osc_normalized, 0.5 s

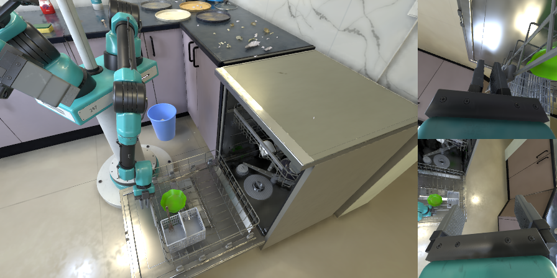R 538 -383 935, 69 37 -62, 72 -42 55, 94. L 379 -245 155, 22 -45 -86, 59 77 -25, 15. Camera 882 -513 1128, -34 61 -72, 86 50 2

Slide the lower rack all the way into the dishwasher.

[0.004, 0.006, 0.000, 0.000, 0.000, 0.002, -1.00, 0.338, 0.473, -0.018, 0.246, -0.122, 0.112, 0.61]
